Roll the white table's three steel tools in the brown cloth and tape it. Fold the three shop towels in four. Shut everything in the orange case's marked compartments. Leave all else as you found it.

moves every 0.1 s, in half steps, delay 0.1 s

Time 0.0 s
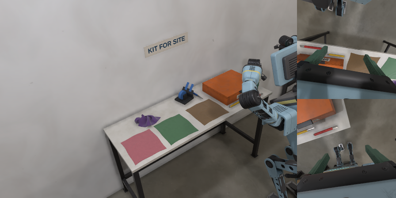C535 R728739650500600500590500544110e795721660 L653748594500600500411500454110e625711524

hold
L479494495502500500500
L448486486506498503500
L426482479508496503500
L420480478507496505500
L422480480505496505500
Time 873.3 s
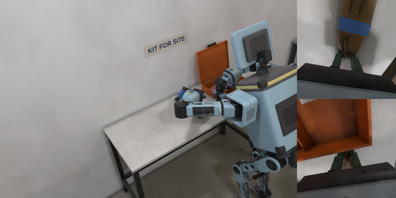C535 R612804638499600500551501414024e682731664 L562805607500600500551500414025e527731543

L498502502500500500500
hold
R500502502500500502491 L498504502500500500491
R500504502500500502491 L500504502500500500491
R500504500500500500495 L500502502500500500495
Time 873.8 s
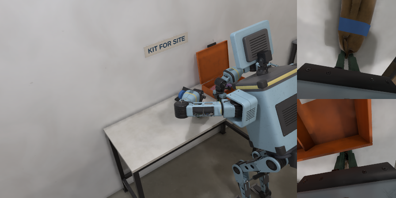C535 R612804638499600500551501414008e682731664 L562805607500600500551500414010e527731543

L500502502500500500495
R500502502
L500504500
hold
hold
L500502500
R500504502
hold
R500502502 L500504500
hold
hold
hold
hold
R500504502 L500502500
hold
hold
R500502502 L500504500
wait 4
L500502500
R500504500
hold
R500502500 L500504500
hold
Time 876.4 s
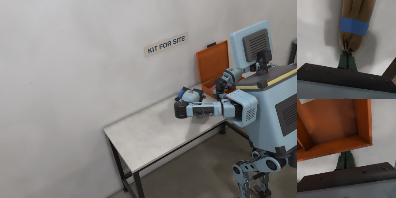C535 R612804638499600500551501414003e682731664 L562805607500600500551500414003e527731543

hold
hold
L500502500
R500504502
hold
R500502502 L500504500
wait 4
L500502500
hold
hold
L500504500
hold
R500504502
hold
L500502500
R500502500
L500504500
hold
hold
hold
L500502500
R500504502
hold
R500502502 L500504502
hold
hold
R500500502 L500502500
L500500500
R500498500 L500498500502500500500
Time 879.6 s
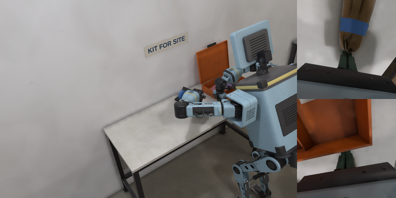C535 R612804638499600500551501414003e682731664 L562805607500600500551500414003e527732543

R500494500500502498500 L500496500
R500490500 L500490502
R498486500500500500500 L500486502
R498484500 L500484502
R498484500 L502484500
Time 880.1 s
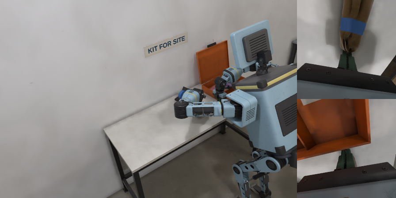C535 R612802638500600500551500414003e682729664 L562803608500600500551500414003e526731542

R498486498 L502484500
R500486498 L502484500
R500482498 L502482500
R498478500 L502480500
R498478500 L502478500
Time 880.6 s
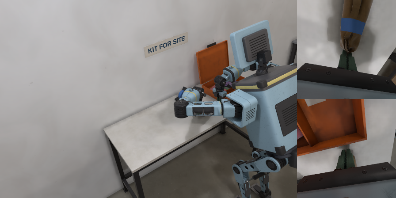C535 R611798638500600500551500414003e682727664 L563799608500600501551500414003e526729542

R498478498 L500476500
R500478498 L500476500
R500480498 L502478500
R500486500 L502486500
hold
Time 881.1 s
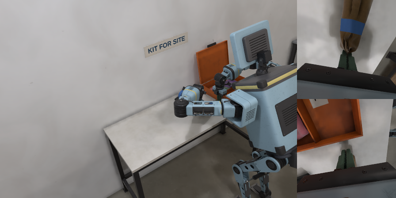C535 R611793638500600500551500414003e682725664 L563793608500600501551501414003e526727542

hold
hold
hold
R500482500 L500482500
R500466500 L500464500
R500458500 L500456500
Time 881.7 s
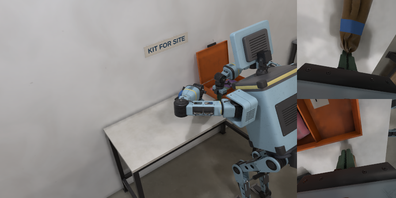C535 R611792638500600500551500414003e682724664 L563792608500600500551500414003e526727542

R502460498 L502458498
R504460501 L504460501e502478502
R505460505 L506460503
R511460508 L511458508
R517460511 L519460511
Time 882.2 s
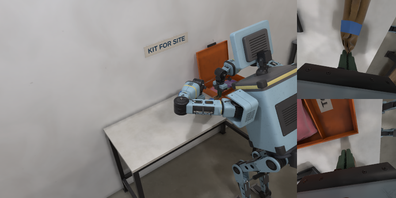C535 R612780639500600500551500414003e684718665 L563781609500600501551500414003e527722542

R524462516 L524462516
R527468520 L530468519
R533476523 L535476522
R538484526 L538484526
R542490529e549492513 L542490529500498500500
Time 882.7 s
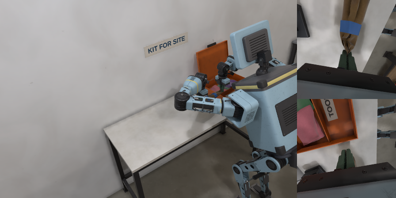C535 R619772644500600500551500414003e693714668 L571773614500600500551500414003e529718551

R544494531500498500500e549492512 L546492529e519488549
R544496531e549496512 L546494529e521488548
R544494531e549496510 L546494531e523488548
R544496531 L544496529
R544494531 L544494529
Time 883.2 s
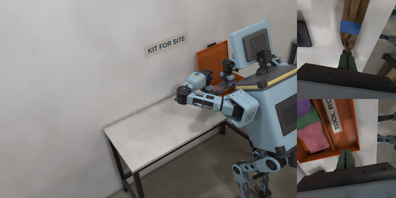C535 R630771652500600500552501414003e707713671 L582772622500600500552500415003e534716565

R544496531 L546496529
R544496531 L546496529
R544496531 L546494529
R544496529 L546494529
R544496529 L546496529
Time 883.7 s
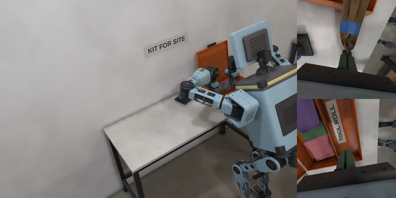C535 R641771660500600500551500414003e717714672 L593771630500600500552500415003e540715575

R544498529500498500500 L544498527
R544498529 L544500527
R544500529 L544500527
R544500529e544498493 L545498525e535492534
R544500527 L545498525
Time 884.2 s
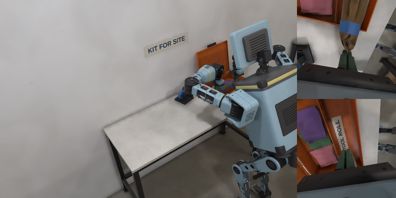C535 R654771669500600500552500415003e732716671 L606772638500600500552500415003e551715588

R542498527 L547498525502498498500
R542500527 L546500527
R544500527 L544500527
R544500527 L544500527500500500500
R540502526 L543500525
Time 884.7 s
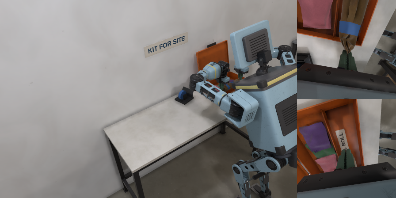C535 R665771676500600500552500415003e741717669 L617772645500600500553500415003e560715595

R539504524 L541502522
R533506521 L535506520
R530510519 L530512517
R526514516 L526514514
R522518514e517502493 L522516514
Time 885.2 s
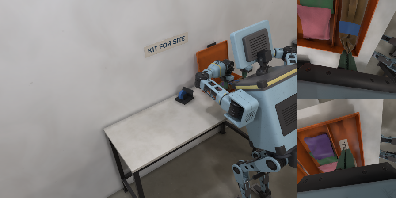C535 R674773682500600500552500415003e750719667 L627774651500600500553500415003e570717601

R521518511 L520518513
R517520511 L517520511
R511524508 L513524506
R507526505 L508526503
R504530501 L504530503
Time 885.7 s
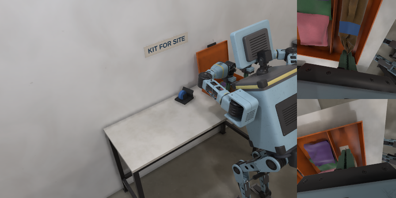C535 R679780686500600500552500415003e754722665 L632781655500600500553500415003e575721604

R500532498 L500530500
R498532498 L500532498
R498532500 L500530500
R500528500 L500528500
R500524498 L500524500
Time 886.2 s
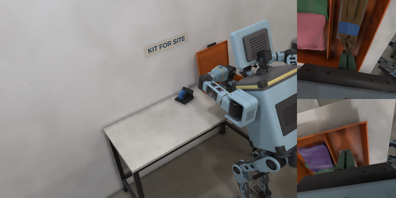C535 R680789686500600500552500415003e753725665 L632790655499600500553501415003e576726605

R500516500 L500516500
R500508500 L500508500
R500502498
hold
hold
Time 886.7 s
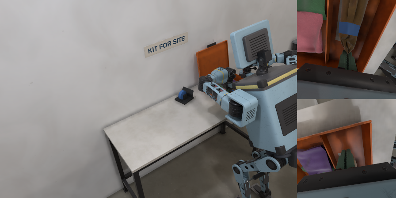C535 R680793686500600500552500415003e753726665 L632794655499600500553501415003e576727605

hold
R500504500 L500504498
R500510500 L500510498
R500514500 L500514498
R500512500 L500514500
R502514500 L500514500
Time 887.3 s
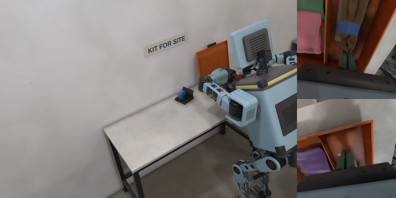C535 R680795686500600500552500415003e753727666 L632795655500600500553501415003e576728605

R502514500 L498514500
R500510500 L498512500
R500506502 L498510498
R500508500 L498510498
R502510500e502496500 L498510500
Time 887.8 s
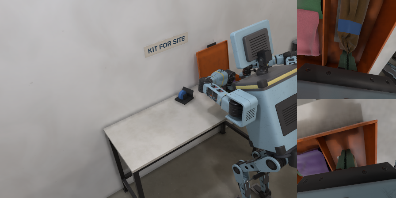C535 R680799686500600500552500415003e753729666 L632799655500600501553501415003e576731605

R502508500 L500508500
R500506500 L500508498
R500508500 L500506498
R502510500 L500508500
L500506500
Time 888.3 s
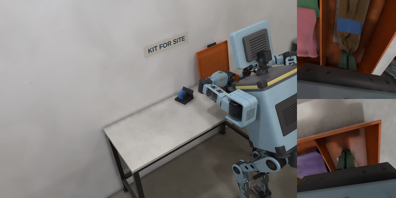C535 R680801686500600500552500415003e752729666 L632801654500600500553501415003e576732605

hold
L500500500
hold
hold
hold
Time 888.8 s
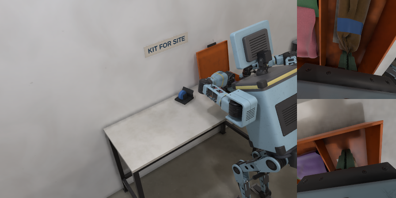C535 R680802686500600500552500415003e753729666 L632802654500600501553501415003e576732605

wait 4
L500498500
hold
hold
hold
R500504500500500500515 L500502500500500500511
